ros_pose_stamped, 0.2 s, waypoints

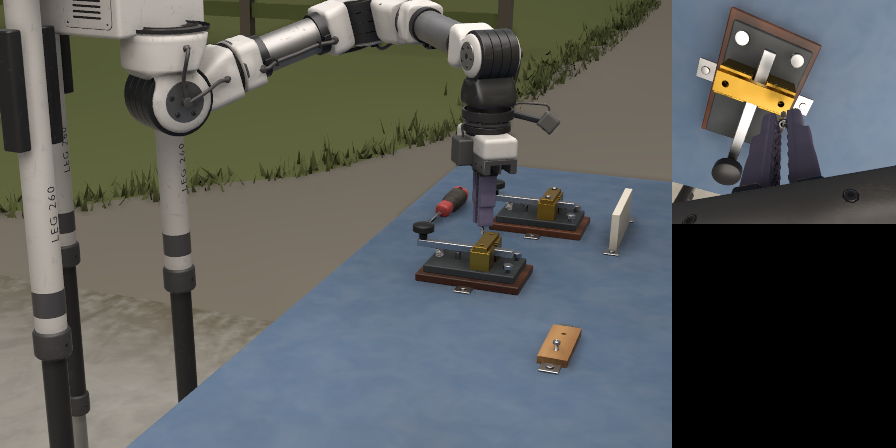R 715 83 954, 1 0 -100, 66 -75 0, 8. Base. Camera 1183 -1183 1375, -46 83 -31, 87 49 0
pose: {position: {x: 0.7154, y: 0.0829, z: 0.9536}, orientation: {x: 0.935, y: 0.355, z: 0.002, w: 0.002}}
gripper: {position: 0.0077}
base: {forward: 0.0000, left: 0.0000, turn_left: 0.000}

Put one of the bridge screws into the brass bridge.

pose: {position: {x: 0.7149, y: 0.0838, z: 0.9455}, orientation: {x: 0.936, y: 0.353, z: 0.006, w: -0.003}}
gripper: {position: 0.0000}
base: {forward: -0.0002, left: 0.0000, turn_left: 0.000}
